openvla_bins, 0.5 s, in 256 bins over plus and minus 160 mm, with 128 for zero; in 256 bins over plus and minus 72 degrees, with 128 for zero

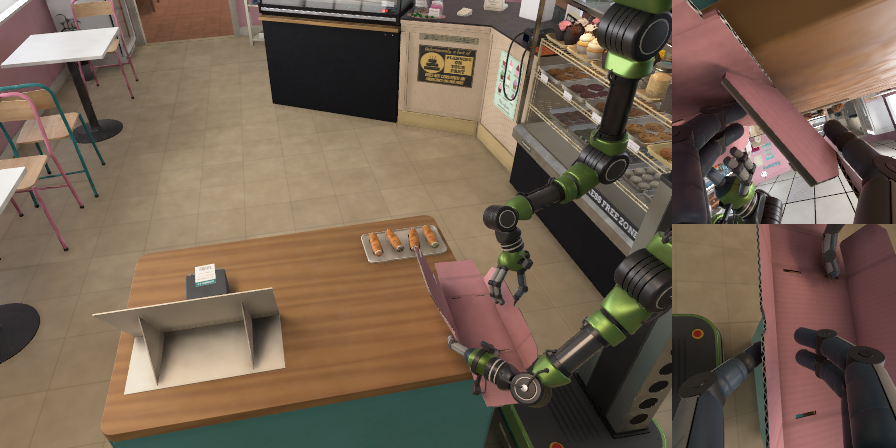R 482 216 1415, -20 98 0, -94 -20 -27, 23, tips 0 -22 146, 12 18 146, -12 18 147. L 351 320 1326, -8 -13 99, -94 -30 -12, 73, tips 0 46 146, 12 -41 145, -12 -45 147. Base. Camera 1123, -4 -79 -62

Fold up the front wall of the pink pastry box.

100 130 126 129 139 114 6 128 131 127 128 128 128 128 128 128 128 128 128 128 128 128 194 128 128 128 128 128 128 128 128 128 128 128 128
